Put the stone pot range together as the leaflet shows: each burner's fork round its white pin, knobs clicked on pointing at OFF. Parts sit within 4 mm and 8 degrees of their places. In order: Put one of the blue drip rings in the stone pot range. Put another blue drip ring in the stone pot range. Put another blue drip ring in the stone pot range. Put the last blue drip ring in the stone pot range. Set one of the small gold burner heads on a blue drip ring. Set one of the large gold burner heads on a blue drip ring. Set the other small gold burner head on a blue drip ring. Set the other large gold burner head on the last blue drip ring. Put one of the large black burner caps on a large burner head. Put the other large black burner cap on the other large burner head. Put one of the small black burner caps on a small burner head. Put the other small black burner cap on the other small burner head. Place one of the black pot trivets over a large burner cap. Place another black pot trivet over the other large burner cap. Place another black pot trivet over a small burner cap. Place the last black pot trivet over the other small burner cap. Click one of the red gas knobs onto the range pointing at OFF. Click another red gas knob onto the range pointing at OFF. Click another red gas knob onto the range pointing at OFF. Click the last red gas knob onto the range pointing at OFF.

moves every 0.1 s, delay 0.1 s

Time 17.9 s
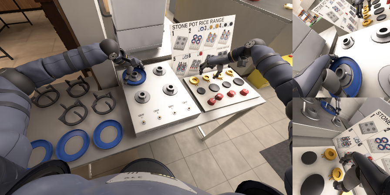C555 R590619374500600500415500553060t515510624i524585626m506585625r490540566l479539560e613570286 L483611364499600496440496420096t516524617i521383618m504384620r488389620l472395602e398566308

L500477500e501487503
L500484499e500489502
Lt496485505i499518506m500504501r501511503
L500500500499500500500
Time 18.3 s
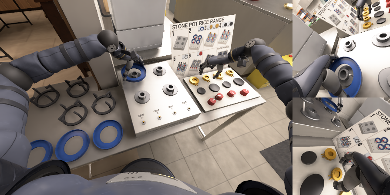C555 R590619374500600500415500553060t515510624i524585626m506585625r490540566l479539560e613570286 L483604364498600494440494420096t516524617i521383618m504384620r488389620l472395602e398561309

hold
hold
hold
hold
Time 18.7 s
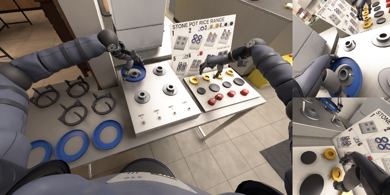C555 R590619374500600500415500553060t515510624i524585626m506585625r490540566l479539560e613570286 L483604363498600494440494420096t515525617i521384618m504384620r488390621l472395602e398561309

L500500501500500501500
L500502502499500502500
L500508502
L500514501
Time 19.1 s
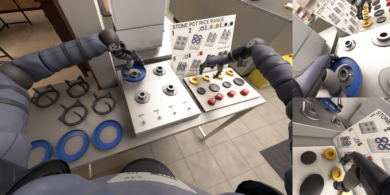C555 R590619374500600500415500553060t515510624i524585626m506585625r490540566l479539560e613570286 L483605364496600493440492420096t515525617i521384618m504384620r488390621l472395602e399561309

L500518500
L500519499
L500515500501500500500
L499514498
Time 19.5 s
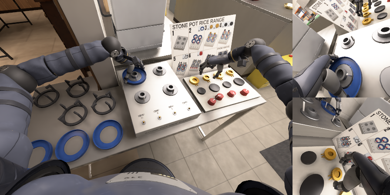C555 R590619374500600500415500553060t515510624i524585626m506585625r490540566l479539560e613570286 L483611364497600494440493420096t515525617i521384618m504384619r487390621l472395602e399564309

L499515498
L499515499
Lt501482506i500515506m500509504r500506501
hold
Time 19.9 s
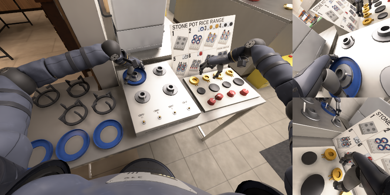C555 R590618375500600500415500553060t515510624i524585626m506585625r490540566l479539560e613570287 L483612365498600498440497420096t515525617i521383618m504384619r487390620l472395602e399566309

hold
L499505499r501504501
L499497499
L499489499
L500483499
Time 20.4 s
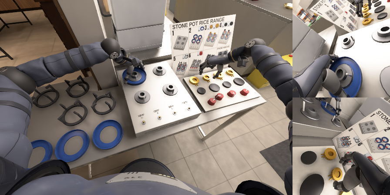C555 R590619374500600500415500553060t515510624i524585626m506585625r490540566l479539560e613570286 L483611364497600495440494420096t515524617i521383618m504384620r487389620l472395602e398565308

L500485498t499484505
hold
Lt498485505i499515505m500508502
hold
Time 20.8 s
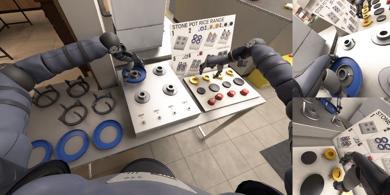C555 R590618374500600500415500553060t515510624i524585626m506585625r490540566l479539560e613570286 L483607364496600493440492420096t517524617i521383618m504384621r487390620l472395602e399563309

L500499501t497486505
L499494500500500501500t497485505
L498491500500500502500t497483506i500515506
L499500500
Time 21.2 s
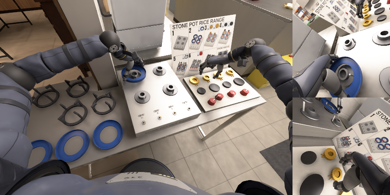C555 R590619374500600500415500553060t515510624i524585626m506585625r490540566l479539560e613570286 L482605364495600493440492420096t516525617i521384618m504385621r487390620l472395602e399562310

L500512500
L500519499e500505499
L500518500t498485505i499513505m500506501
L500515500
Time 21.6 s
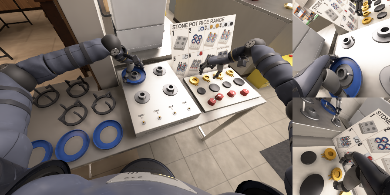C555 R590619374500600500415500553060t515510624i524585626m506585625r490540566l479539560e613570286 L482610364494600493440491420096t515525617i521384619m504385621r487390620l472395602e400563309

L499516499t498486504m500505501r500503501
L498516499m500507502
L498515499t499484505i500516506m500508503r500505501
Lt500484505m500510504r501504501
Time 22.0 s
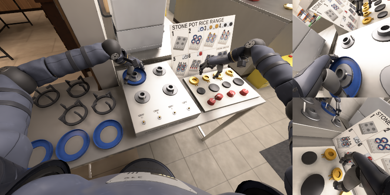C555 R590619375500600500415500553060t515510624i524585626m506585625r490540566l479539560e613570287 L483612365497600497440496420096t516524617i521382618m504384619r487389620l472395602e399565310

L499513500495500503500
hold
hold
L498504499
L498495499
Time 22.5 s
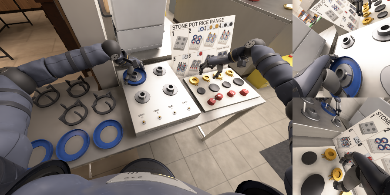C555 R590619375500600500415500553060t515510624i524585626m506585625r490540566l479539560e613570287 L483612365497600497440496420096t517524617i521382618m505384619r487389619l472395602e399565309

L499487499
L499481499
L500485499
L500494499499500501500
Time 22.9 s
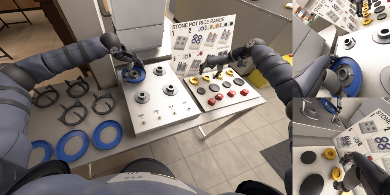C555 R590619374500600500415500553060t515510624i524585626m506585625r490540566l479539560e613570286 L482607364494600493440491420096t517524617i522382618m505384620r487389619l472395602e399563309

hold
hold
L500496499
L499494498501500500500
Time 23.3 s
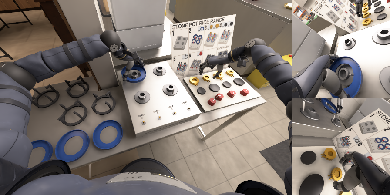C555 R590619374500600500415500553060t515510624i524585626m506585625r490540566l479539560e613570286 L482606364494600493440490421096t517524617i522382618m505384620r487389619l472395602e400562310

L500502499
L500513500
L500519500
L500518500t498483505i499517506m500509502
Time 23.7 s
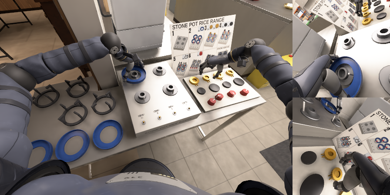C555 R590619374500600500415500553060t515510624i524585626m506585625r490540566l479539560e613570286 L482609364494600493440491420096t517524617i522382618m505384620r487389620l472395602e400563310

L500515500
L499516499
L498515498
L498515498e500501500
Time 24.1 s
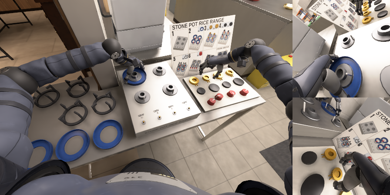C555 R590619375500600500415500553060t515510624i524585626m506585625r490540566l479539560e613570287 L483612365496600497440495420096t517523617i521382618m505384619r487389619l472395602e399566310

hold
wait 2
Lt500491504i500508504m500505502r500502501
Lt501500500i500500501m500500501r500501500
L499512499t501502499i500499499m500498499r500499499l500498499
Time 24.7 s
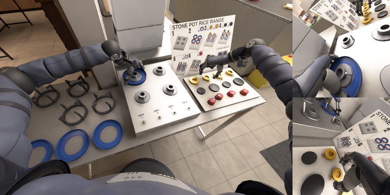C555 R590619375500600500415500553060t515510624i524585626m506585625r490540566l479539560e613570287 L483612365497600498440496420096t517524617i521381617m505383618r487388619l472395602e398565309

Lt506503498i500499498m500497498r500497498l500497498
Lt505504497i500498498m500496498r500496497l500496497
L499510499t499506495i500493493m500492494r500490493l500490492
L499504499t494508492i500490490m500489493r501485488l498483484
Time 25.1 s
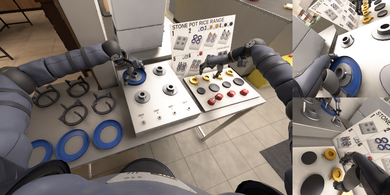C555 R590618375500600500415500553060t515510624i524585626m506585625r490540566l479539560e613570287 L482613365496600497440495420096t522528615i521378615m505380615r487385617l472392600e399565309

L498496499i500493493m499487491r501489491
L495486495498503501500i500497497m499490493r500492493
L488479487499506501500i500501501m499498499r500497498
L477481476499509500500m500503503
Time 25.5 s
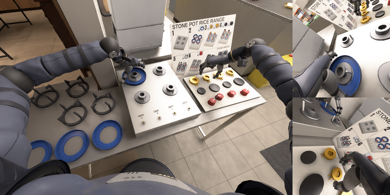C555 R590619374500600500415500553060t515510624i524585626m506585625r490540566l479539560e613570286 L480610362494600495438492422096t516535607i521370607m504366605r488371606l470376585e398564308

L468487468500512500500
L463494464500514500500
L463499462499515500500m500501501
L463502461499515499500
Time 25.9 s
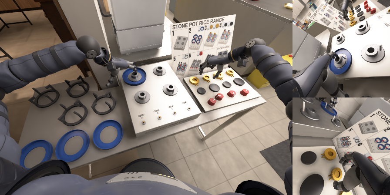C555 R590619374500600500415500553060t515510624i524585626m506585625r490540566l479539560e613570286 L467605349493600496425492435096t515535607i521371608m504370609r488370605l470376584e384561298

L463503461500515499500
L462505461499515500500
L462506461499515500500
L462507462499515500500
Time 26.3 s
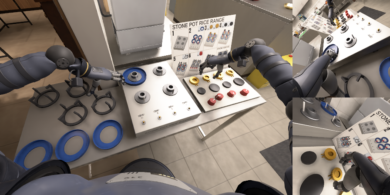C555 R590619374500600500415500553060t515510624i524585626m506585625r490540566l479539560e613570286 L451606332493600497412493453096t515535607i521371608m504370609r488370605l470376584e370559278

L462507462499515499500
L463507462499515499500
L463507462500515500500
L462507461499515500500
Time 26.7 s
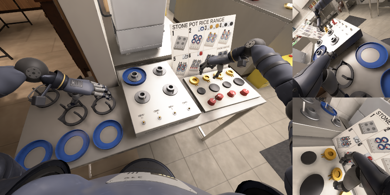C555 R590619374500600500415500553060t515510624i524585626m506585625r490540566l479539560e613570286 L435609316494600499404494474096t515535607i521371608m504370609r488370605l470376584e362553257

L462507461499515500500e497485454
L462507462499515500500
L462508462499515500500
L462509462499515500500
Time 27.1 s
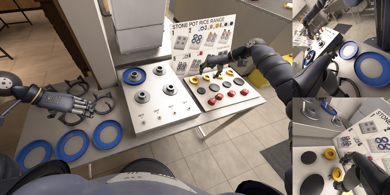C555 R590618374500600500415500553060t515510624i524585626m506585625r490540566l479539560e613570286 L419612299494600501400494496096t515535607i521371608m504370609r488370605l470376584e361546236

L462509461499515500500
L462510462499515500500
L462511462499515500500
L463513463499515500500e508494476
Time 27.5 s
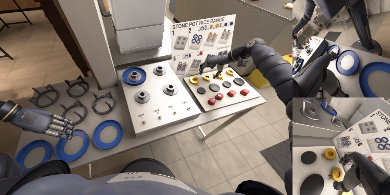C555 R590618374500600500415500553060t515510624i524585626m506585625r490540566l479539560e613570286 L404615285494600502401494516096t515535607i521371608m504370609r488370605l470376584e364539221

Re501497499 L464516464499515500500
L468519467499514500500
L472522472499512500500
L481522481499509501500
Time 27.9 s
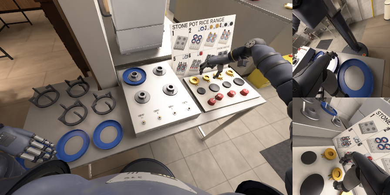C555 R590619374500600500415500553060t515510624i524585626m506585625r490540566l479539560e613569286 L388623268496600502408496539096t515535607i521371608m504370609r488370605l470376584e367536213

L490519490499506501500
L496511497
L499503499
hold
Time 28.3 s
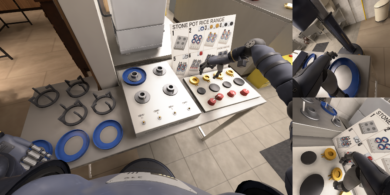C555 R590619374500600500415500553060t515510624i524585626m506585625r490540566l479539560e613569286 L384629264496600502411495546096t515535607i521371608m504370609r488370605l470376584e366536214

hold
L500496502499503499500
L500492504499506497500
R500500500 L500492505499506497500
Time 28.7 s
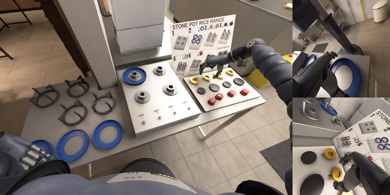C555 R590619374500600500415500553060t515510624i524585626m506585625r490540566l479539560e613569286 L384628265497600501412497548096t515535607i521371608m504370609r488370605l470376584e366537215

L501494506499504498500
L501497504499502499500
hold
hold
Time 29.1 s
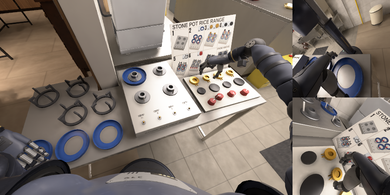C555 R590619374500600500415500553060t515510624i524585626m506585625r490540566l479539560e613569286 L385626267500600500415500553096t515535607i521371608m504370609r488370605l470376584e365537217

L500505500t500494506i500509507m500509507r500509507l502507508
L499509500t500488510i500512510m500513510r500513510l502511511
L499509499500501499500i500512509m500513509r500512509l502511511
L499507500t500491505i500511507m500511507r500510507l501506505
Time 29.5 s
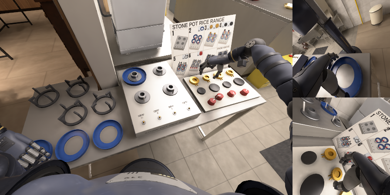C555 R590619374500600500415500553060t515510624i524585626m506585625r490540566l479539560e613569286 L384629267500600500415500553096t515528614i521380616m504380617r488380613l471384593e365538218

L500504500500500500500t500497503i500502501m500500499l500505504
Lt499498500i500505502m500501499
Lt499491503i499508503m500502499
Lt500485505i499511504m501505501
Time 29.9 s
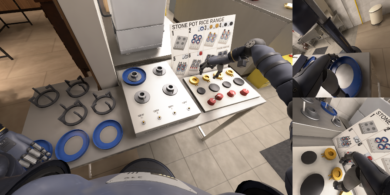C555 R590619374500600500415500553060t515510624i524585626m506585625r490540566l479539560e613569286 L384630267500600500415500553096t515526616i521382617m504382618r488387618l472392600e364538219

Lt500487505i499511504
Lt500484506i499517507m501510505r500505502l500501501
L500500499t499485505
L500497499i499518507m501511504
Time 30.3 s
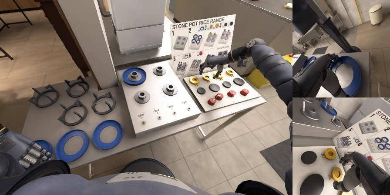C555 R590619374500600500415500553060t515510624i524585626m506585625r490540566l479539560e613569286 L384630267500600500415500553096t516523617i521382617m504383619r488387618l472394601e364538219

L500495500m501510503
L501490501e502501492
L505481504500498500500
L511472508500495500500t497485505m501509502r501504501
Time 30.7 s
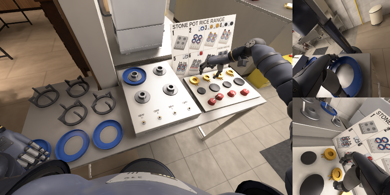C555 R590618374500600500415500553060t515510624i524585626m506585625r490540566l479539560e614569286 L385626267500600500415500553096t517523617i521383618m504383620r487388619l472394601e365538217

L521470517500492500500
L530472525500489500500
L537477531500488500500
L541482534500488500500
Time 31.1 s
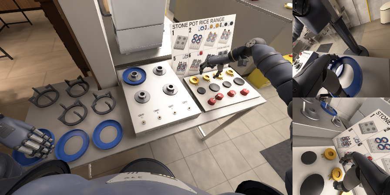C555 R590618374500600500415500553060t515510624i524585626m506585625r490540566l479539560e613569286 L395614275500600500409500541096t516524617i522383618m504384620r488388619l472394601e365538216

L542486535500487500500
L543488535500487500500
L543490535500487499500t496484505i499516506m501508502
L543491536500487499500
